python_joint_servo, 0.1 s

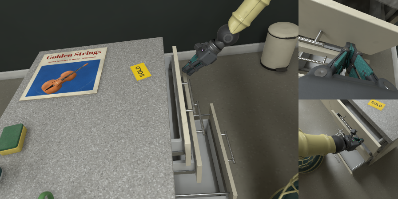R joints 132 13 24 110 -25 9 -19, 808 9 612, 51 50 -70, 71 -71 1, 0. Torso joints 463. Camera 273 671 1295, 56 -43 -71, -70 -70 -13
arm.servo_j([2.312, 0.222, 0.426, 1.922, -0.444, 0.153, -0.332])
arm.gripper.move(0.000)
torso.move(0.463)

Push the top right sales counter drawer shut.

arm.servo_j([2.310, 0.221, 0.428, 1.917, -0.444, 0.151, -0.331])
